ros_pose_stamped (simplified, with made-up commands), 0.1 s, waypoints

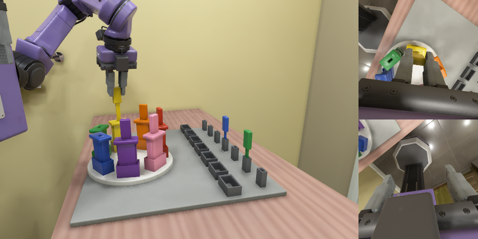R 335 -130 1177, 0 0 -100, 0 -100 0, 94. L 372 233 1080, -22 27 -94, 76 65 1, 23. Base. Camera 646 -385 1174, -14 95 -27, 99 14 -1
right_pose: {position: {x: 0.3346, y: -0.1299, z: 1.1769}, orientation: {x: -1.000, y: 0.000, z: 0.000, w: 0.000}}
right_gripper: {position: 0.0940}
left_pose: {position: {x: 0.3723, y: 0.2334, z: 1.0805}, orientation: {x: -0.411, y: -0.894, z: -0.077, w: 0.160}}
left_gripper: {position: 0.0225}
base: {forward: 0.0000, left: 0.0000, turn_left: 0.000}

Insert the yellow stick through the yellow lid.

right_pose: {position: {x: 0.3345, y: -0.1300, z: 1.1769}, orientation: {x: -1.000, y: 0.000, z: 0.000, w: 0.000}}
left_pose: {position: {x: 0.3723, y: 0.2334, z: 1.0339}, orientation: {x: -0.413, y: -0.894, z: -0.077, w: 0.159}}
left_gripper: {position: 0.0115}
base: {forward: 0.0002, left: 0.0000, turn_left: 0.000}
